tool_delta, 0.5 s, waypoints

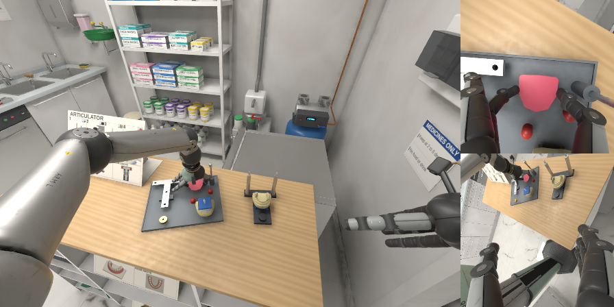R 261 330 197, -57 74 35, 82 52 23, 126, tips 0 -75 145, 23 74 147, 0 74 147, -23 74 147. L -157 663 611, -7 96 28, 99 3 15, 60, tips 0 41 145, 23 -95 136, 0 -37 146, -23 -96 135. Base. Camera 695, 0 62 78, 100 0 0

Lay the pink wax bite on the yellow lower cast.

L506499479500500500485t500490499i500505503m500515498r500508505 B500500500
